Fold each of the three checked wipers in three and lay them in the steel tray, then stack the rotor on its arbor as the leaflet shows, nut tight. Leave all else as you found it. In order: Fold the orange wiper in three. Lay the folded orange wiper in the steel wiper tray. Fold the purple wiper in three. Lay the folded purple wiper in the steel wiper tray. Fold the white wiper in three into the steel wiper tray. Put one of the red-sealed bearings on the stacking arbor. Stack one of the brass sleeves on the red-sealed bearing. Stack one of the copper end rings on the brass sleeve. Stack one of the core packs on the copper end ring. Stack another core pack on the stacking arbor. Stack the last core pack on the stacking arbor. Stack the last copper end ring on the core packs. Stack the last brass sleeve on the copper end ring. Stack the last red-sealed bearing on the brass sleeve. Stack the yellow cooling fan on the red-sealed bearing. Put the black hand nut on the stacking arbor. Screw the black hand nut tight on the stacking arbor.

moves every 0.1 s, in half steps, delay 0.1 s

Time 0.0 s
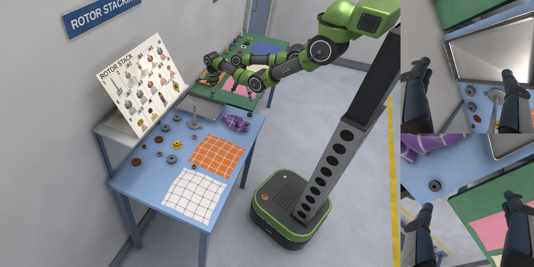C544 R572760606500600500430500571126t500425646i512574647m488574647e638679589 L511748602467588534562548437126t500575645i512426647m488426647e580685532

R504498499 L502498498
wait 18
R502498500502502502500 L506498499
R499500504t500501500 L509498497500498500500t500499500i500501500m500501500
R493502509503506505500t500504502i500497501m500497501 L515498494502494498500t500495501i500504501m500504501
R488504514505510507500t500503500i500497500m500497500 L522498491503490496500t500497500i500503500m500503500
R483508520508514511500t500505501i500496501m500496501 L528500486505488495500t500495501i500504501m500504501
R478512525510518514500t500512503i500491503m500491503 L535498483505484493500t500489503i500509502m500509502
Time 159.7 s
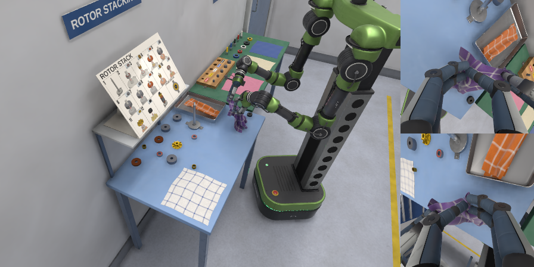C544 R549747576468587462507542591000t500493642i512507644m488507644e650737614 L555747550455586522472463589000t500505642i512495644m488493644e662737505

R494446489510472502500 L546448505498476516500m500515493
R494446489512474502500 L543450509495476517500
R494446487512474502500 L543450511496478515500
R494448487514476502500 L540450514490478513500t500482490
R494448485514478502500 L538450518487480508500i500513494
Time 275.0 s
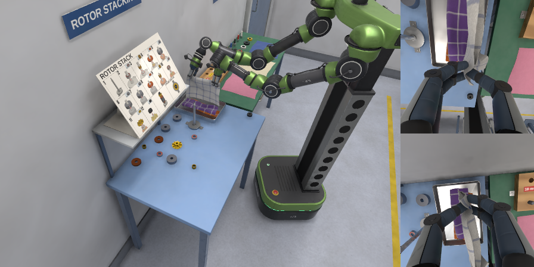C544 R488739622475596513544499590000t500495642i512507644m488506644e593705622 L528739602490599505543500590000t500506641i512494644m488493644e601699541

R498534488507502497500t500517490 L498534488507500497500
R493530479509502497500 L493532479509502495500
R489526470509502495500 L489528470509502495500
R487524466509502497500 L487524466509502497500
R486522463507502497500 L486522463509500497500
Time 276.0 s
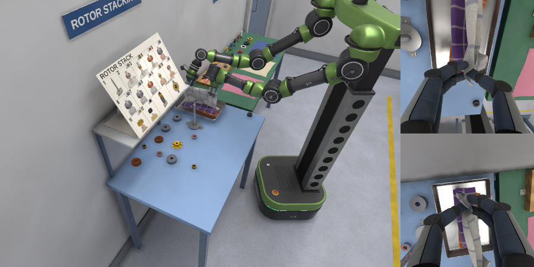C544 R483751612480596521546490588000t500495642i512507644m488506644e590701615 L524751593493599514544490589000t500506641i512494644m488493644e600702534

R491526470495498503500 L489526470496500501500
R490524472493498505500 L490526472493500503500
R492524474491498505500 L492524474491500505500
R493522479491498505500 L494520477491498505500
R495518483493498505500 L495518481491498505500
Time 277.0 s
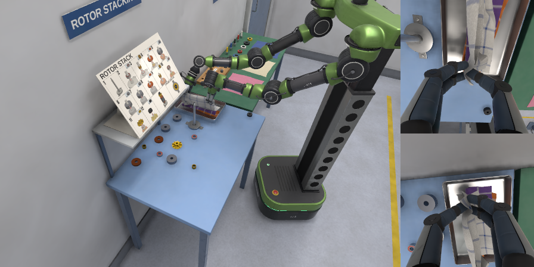C544 R479759604476596514544498590000t500495642i512507644m488506644e587698613 L520759585490599507543498590000t500506641i512494644m488493644e599702532

hold
hold
hold
R504496499
R506496499 L504496499
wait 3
R504496499 L504496499
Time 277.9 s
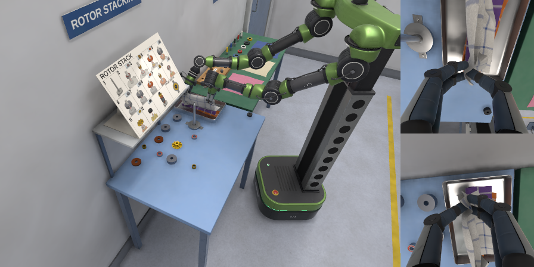C544 R480759604476596514544498590000t500495642i512507644m488506644e588698613 L520759585490599507543498590000t500506641i512494644m488493644e599702532

R504494501 L504494499
R506492503 L504492501
R505488505 L506488503
R509484507 L507484507
R508480511502502498500 L509480509502502500500
R510474514 L512476514
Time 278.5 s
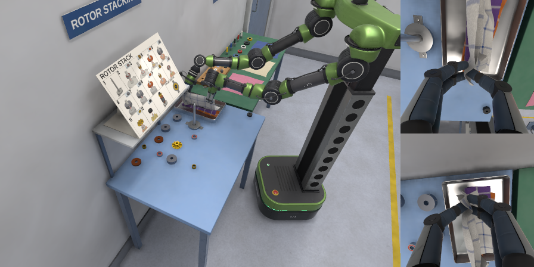C544 R480758605476596514544498590000t500495642i512507644m488506644e588699614 L521758585490599507543498590000t500506641i512494644m488493644e599702532

R511472518502502498500 L512472516502502498500
R513468520502502498500 L513470518
R515466523 L515466521502502498500
R516464525502502498500 L517464523
R518464527 L516464525
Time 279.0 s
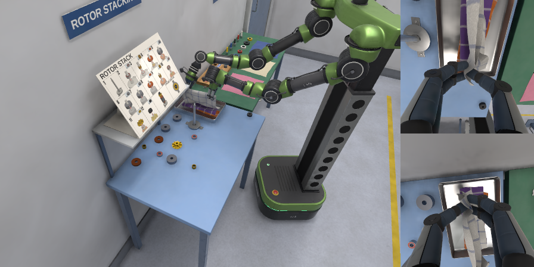C544 R482753609477596516545496589000t500495642i512507644m488506644e590701615 L522753589491599508544497590000t500506641i512494644m488493644e599702533

R518460529500502500500 L516462525
R518458529498502502500 L516460527500502502500
R518458529 L516460527498502502500
R518462529496500501500 L518460529496502501500
R517466531495500503500 L518466527496502501500
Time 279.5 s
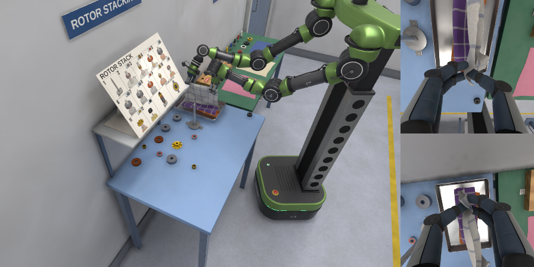C544 R485745615477596515546497589000t500495642i512507644m488506644e592703618 L525745595490599509545497589000t500506641i512494644m488493644e600701536

R519472533 L518472529495502503500
R521482536498502502500 L520482529
R522490538498504502500 L519490531496504501500
R524496540498506502500 L519494531496504501500
R524498540498506502500 L519498531498506502500
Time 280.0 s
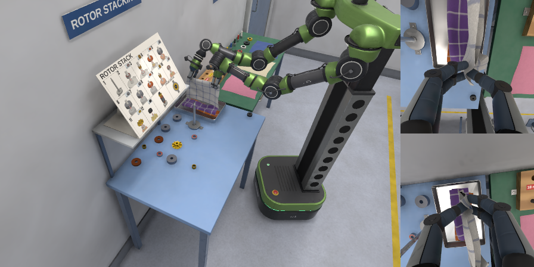C544 R488741622476596513547500588000t500495642i512507644m488506644e594706621 L528741601489599506547500589000t500506641i512494644m488493644e601700540

R521510536500506500500 L516510527502506500500
R516522527505506497500 L513522520504506499500
R507524507507504495500 L505524505509502497500
R498520490509502495500 L498520490509500495500
R489512470509500495500 L490514472511498494500
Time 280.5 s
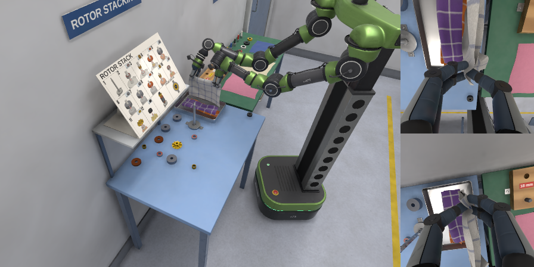C544 R491743629477596515550499587000t500495642i512507644m488506644e597709624 L531743606490599507550499587000t500506641i512494644m488493644e602699543

R482508457509498495500 L487510464509498493500
R481508454509498495500 L486510459509498495500
R481508454509498497500 L486510459507498497500
R482510457 L486510461507496497500
R482512457504498499500 L486512463
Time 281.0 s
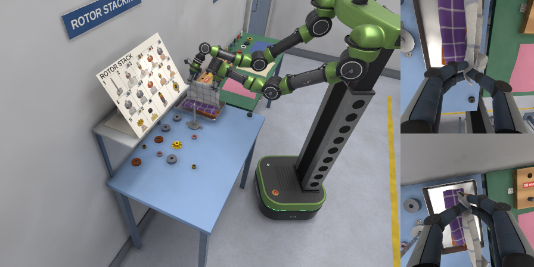C544 R488746622480596520549492587000t500495642i512507644m488506644e594705619 L528746600493599513548492587000t500506641i512494644m488493644e600700538

R484514459 L487516464504496499500
R484516459502496500500 L486518463502496500500
R484520459 L487520466500496500500
R486522461500496502500 L487522468
R486522463498496502500 L489524468498496502500
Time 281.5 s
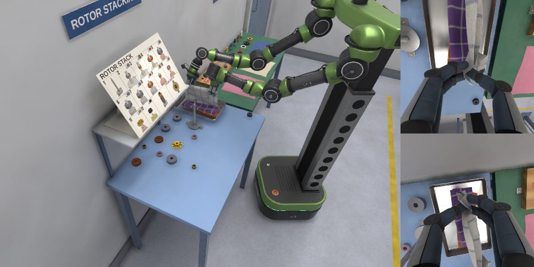C544 R484750614480596522548490587000t500495642i512507644m488506644e590702615 L525750594494599515546490588000t500506641i512494644m488493644e599701534

R487524466498496502500 L489526470
R489526470496496501500 L490526472495498503500
R492524474493496503500 L492524474493498503500
R493522479493496505500 L493522479491498505500
R497520483491496505500 L495518481491498505500
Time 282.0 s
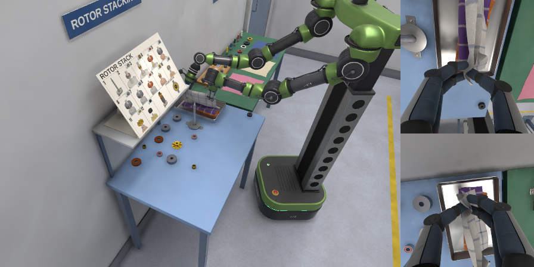C544 R481755607479596519545492589000t500495642i512507644m488506644e588698613 L522755588493599512544492589000t500506641i512494644m488493644e599702532

R496516485493498505500 L496516485
R498512490493498503500 L498512488495500503500
R499508492 L500510490495500503500
R501504494
R503502496498500502500
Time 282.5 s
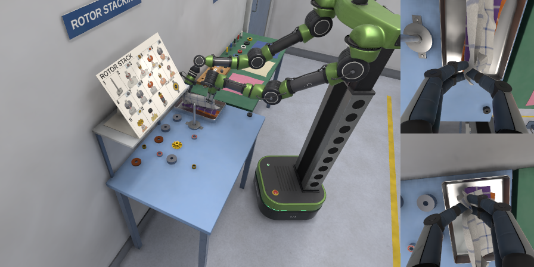C544 R480759605476596514544497590000t500495642i512507644m488506644e587698613 L520759585490599508544497590000t500506641i512494644m488493644e599702532

hold
R504498499
hold
hold
L502500498498500500500
R503498496498498502500 L502500498496498501500
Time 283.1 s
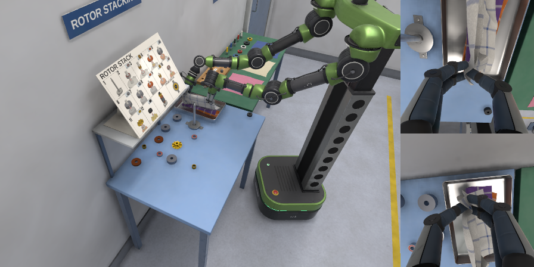C544 R480759604476596513544498590000t500495642i512507644m488506644e588698613 L520759585490599507544498590000t500506641i512494644m488493644e599702532

R501498494495498503500 L504498499493498505500
R501498494491498505500 L504498499491498509500
R501500492489496506500 L506500501486498510500
R503502494487496508500 L506502503482498511500
R503504494484494512500 L506504503477496515500
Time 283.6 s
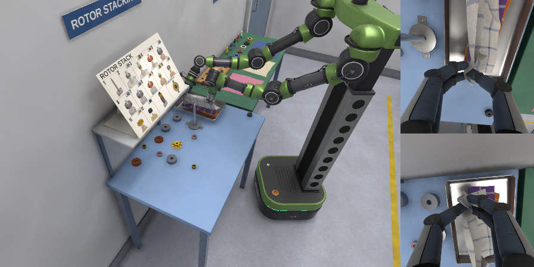C544 R479760603474596509543503590000t500495642i512507644m488506644e588699614 L520759584486599502543504590000t500506641i512494644m488493644e600703533

R503506494482494511500 L506506503475496516500
R503508494480492511500 L505508505475496516500
R505510497480492511500 L507510505475496516500
R504512501480494511500 L509512507473496516500
R506514503480494511500 L511514510473496516500
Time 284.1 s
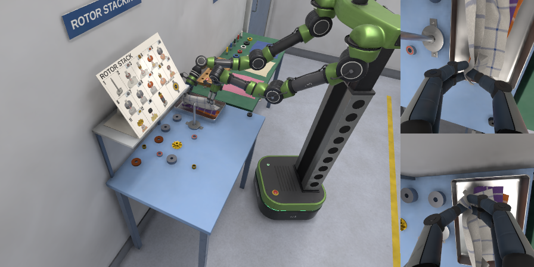C544 R479761602467594496538517591000t500495642i512507644m488506644e591702617 L521761585477596485539523589000t500506641i512494644m488493644e604705537

R509516506480494511500 L512518516473496514500
R511518510482494509500 L513520520473496514500
R510518512487496508500 L517520523480496511500
R510518514491496505500 L516518525487498508500
R513518518493498503500 L517516523493498505500
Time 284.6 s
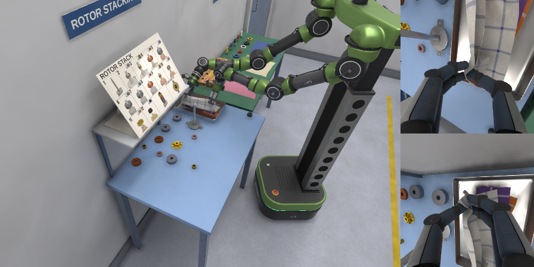C544 R480765604461591483533531589000t500495642i512507644m488506644e593704621 L522765588469589467533543584000t500506641i512494644m488493644e607703544

R515516519 L516516525
R517516521 L516518525500500500500
R517516523 L518518525505500497500
R516518525502500500500 L516518525509502495500
R516520525 L517518523511502496500
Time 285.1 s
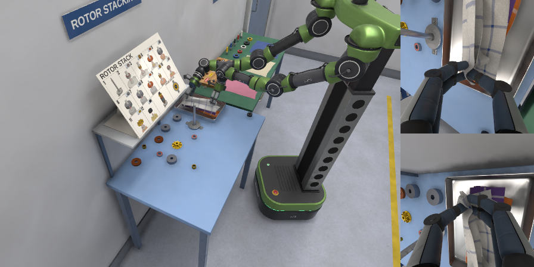C544 R482769608460589480531534589000t500495642i512507644m488506644e594705623 L525769594468588465532545583000t500506641i512494644m488493644e607701548

R515518523504502499500 L515518521513502494500
R515516523 L513516520515502494500
R513514518 L512514516513502494500
R510510516 L510512514513502496500
R509508509502500498500 L509508509509502495500
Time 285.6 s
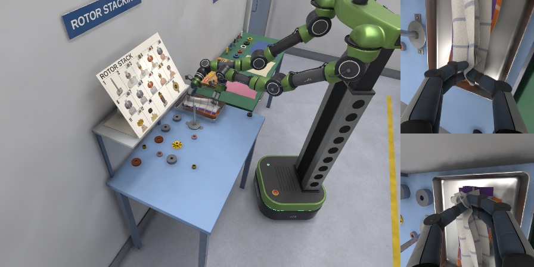C544 R484773613461590482532532589000t500495642i512507644m488506644e595706625 L527773599471592473535537586000t500506641i512494644m488493644e607700548

R507504507 L507506505507502497500
hold
hold
hold
hold
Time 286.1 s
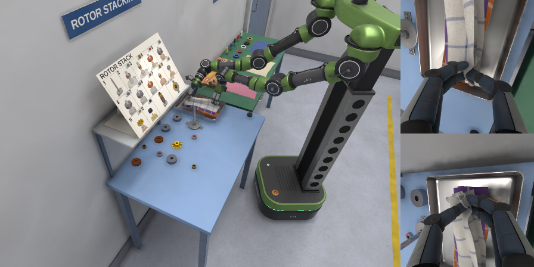C544 R485775615461591483532531589000t500495642i512507644m488506644e595706626 L528775601472593477536532587000t500506641i512494644m488493644e606700548

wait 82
Rt500517491 Lt500486493i500511494m500512495
Rt500511495i500490496m500490496 L504498499t500490496i500508496m500508497
R504496499t500498501i500501500m500501500 Lt500491497i500507497m500507498
R504496501t500489503i500508502m500508502 L506498501t500496499i500503499m500504499
R506496503502500500500t500488504i500508502m500509502 L506496503502500498500t500505502i500496501m500497501
R507496507506502499500t500484503i500512502m500513502 L507496507507502497500t500514503i500488502m500489502
R510494512509504497500t500493501i500506501m500506501 L509494509511502496500t500511503i500491502m500492502
R514494516513504494500t500495500i500506500m500506500 L512494514513502494500t500512502i500489501m500490501
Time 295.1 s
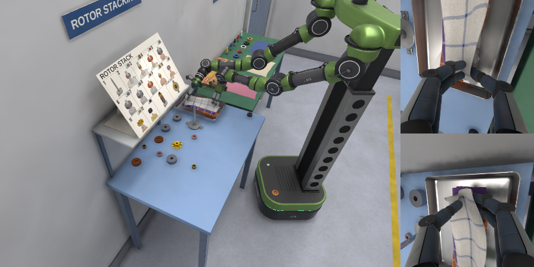C544 R486775616462591484533529590020t500481646i512517647m488517647e596707626 L529774602473594479537530588010t500514644i512487646m488487646e606700548

R515490519515506492500t500498500 L515490519515502492500t500505501i500495500m500495500
R515484519515506492500 L513482518515502494500t500505500i500495500m500495500
R514474516511504494500t500498500i500502500m500502500 L512474516513502496500t500503500i500497500
R511468510509502495500 L511468508509502495500
R508462503507502497500m500502500 L508462503507502497500i500498500m500498500
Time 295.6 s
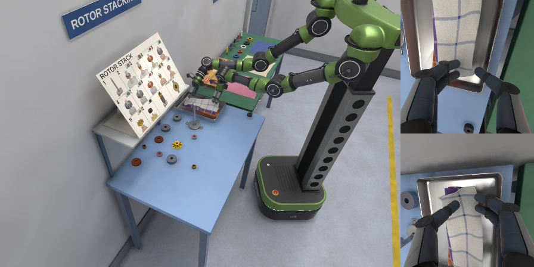C544 R488772620465594494537520591027t500477646i512522647m488521647e598710625 L531772606477597488539521590027t500523645i512479647m488479647e607702547

R506460499i500501500m500501500 L506460499t500501500i500499500
R507458497504502499500t500499500i500501500m500501500 L507460495504500499500t500501500i500499500
R505460495504502499500 L505460493504500499500m500499500
R505460493t500499500i500501500m500501500 L505460493505500497500t500501500i500499500m500499500
R506460491504502499500 L504462490
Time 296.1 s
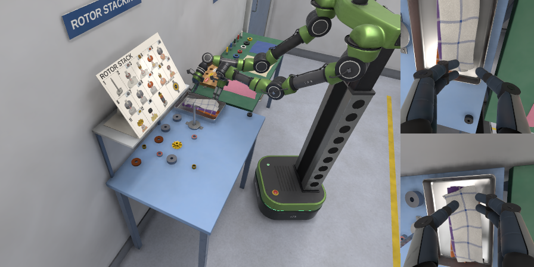C544 R489765620466594497538516591030t500476646i512523647m488523647e600711624 L532764606478597491540517590030t500524645i512477647m488477647e608704545

R506462491 L504464488
R504466488504500499500 L504466488502500498500
R502470488 L504470488
R502476490502500498500 L504478490502502498500
R501482492 L503484492
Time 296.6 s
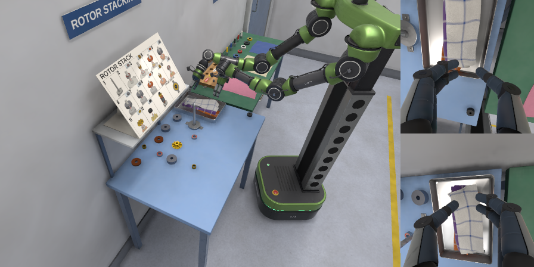C544 R489758618467594500539514591031t500475646i512523647m488523647e600712623 L532758604480598493540515590031t500525645i512476647m488477647e608705543

L501490494502500500500
hold
L502496498
hold
hold
R508496503 L500504498
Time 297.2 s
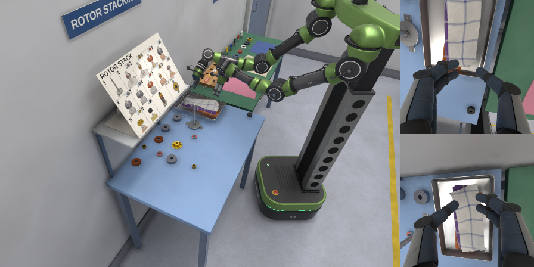C544 R489757618468595500539514591031t500475646i512523647m488523647e600711622 L532756604480598494541514590031t500525645i512476647m488477647e608706543

R515494508502498500500 L497510495502502502500
R527492520504494503500 L493520495505502505500t500496499i500503499m500503499
R538490530505492505500 L491528494507504505500t500497500i500503500m500503500
R545488535505490505500 L489534494509504507500t500496499i500504499m500504499
R551488538505488505500 L487536494509504507500t500489497i500509498m500509498
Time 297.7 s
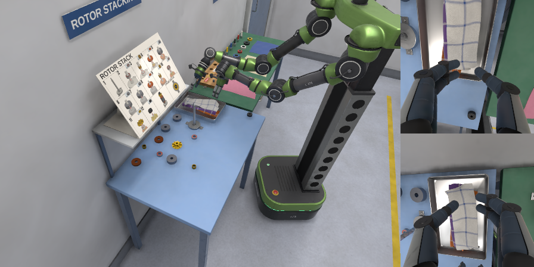C544 R493756621466594501536512592031t500475646i512523647m488523647e603714623 L531760603478597497542513590026t500522645i512479646m488479646e609706542

R553486539505486505500 L487536494509504509500t500499500i500501500m500501500
R553486539507484505500t500499500i500501500m500501500 L487534494509502507500t500494498i500505499m500505499
R555486539509482506500 L488532496509502507500t500501502i500500501m500500501
R555488537509480506500t500499500i500501500m500501500 L488530496509502507500t500498500i500501500m500501500
R555490537510478504500i500501500 L490528496507502507500t500491497i500507498m500507498
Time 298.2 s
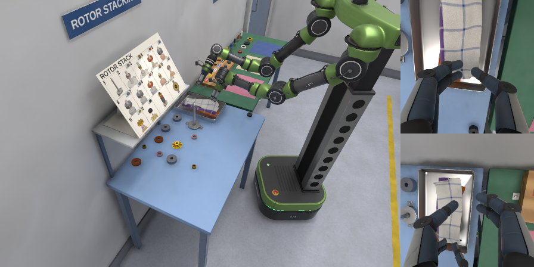C544 R503753630462593501526509596032t500475646i512524647m488524647e611720626 L527767603473596503543509590015t500516644i512484646m488484646e609708540

R554488533510478504500 L490526496507500505500t500500501i500500501m500500501
R544490527510482504500 L492518499505500505500t500497500i500503500m500503500
R534492517508488503500 L494512499506500503500t500505503i500498502m500498502
R521496509
L500502498
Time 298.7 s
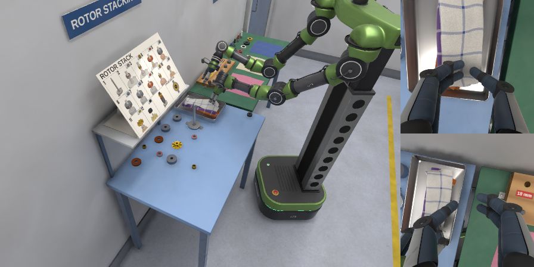C544 R512752636459591502513504599033t500474646i512525647m488524647e617723628 L525772603470595507543507590011t500514645i512486646m488486646e609708539

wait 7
R500498498
hold
hold
hold
hold
L502502498
L502508498
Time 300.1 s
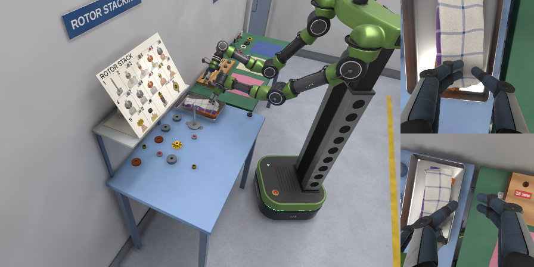C544 R512752636459591502513503599033t500474646i512525647m488524647e617724628 L525772603470595508543507590014t500516646i512485647m488485647e609709538

L502512498
L502512498
L502512498
L502512498
L503512496
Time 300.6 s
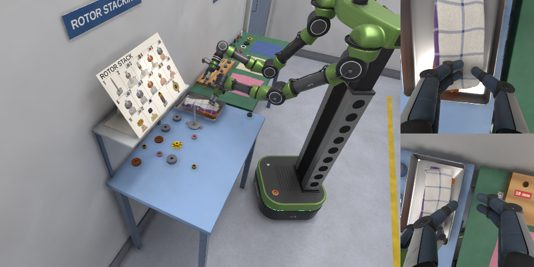C544 R512752636459591502513503599033t500474646i512525647m488524647e617724628 L525775603470595508543507590014t500516646i512485647m488485647e608708539

L503512496
L503514496
L502514498
L502514498
L504512499
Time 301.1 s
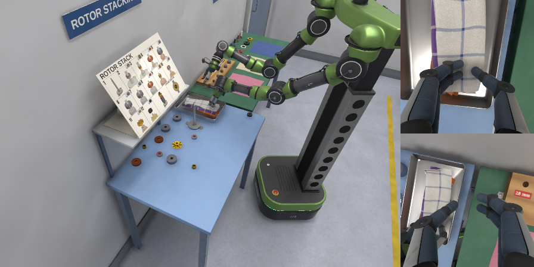C544 R512752636459591502513503599033t500474646i512525647m488524647e617724628 L525778603470595508543507590014t500516646i512485647m488485647e608707539

hold
hold
Lm500499500
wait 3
L503492496
L505480497t500501499i500499500m500498500
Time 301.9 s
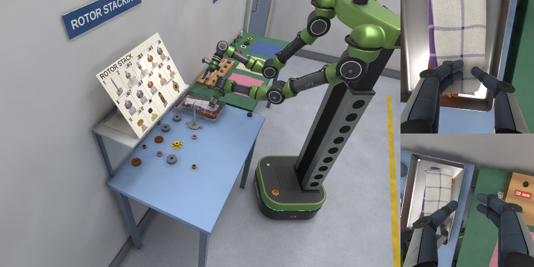C544 R512752636459591502513503599033t500474646i512525647m488524647e617724628 L525779603470595508543507590014t500516646i512485647m488485646e608707539

L505464495t500502499m500497500
L507450495t500502500i500498500m500497500
L509442493
L514438490500498500500t500502501i500497500
L518438487500496500500i500498500m500499500
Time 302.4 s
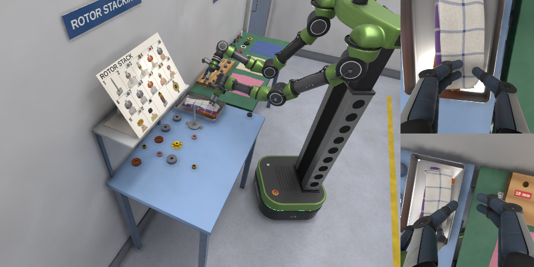C544 R512752636459591502513503599033t500474646i512525647m488524647e617724628 L526773602470595508543507590018t500518645i512484647m488482646e610710538

L519438485t500502500i500498500m500498500
L521442481500496500500
L520444479t500502500i500498500
L519454481502498500500
L515464484502498500500t500501500
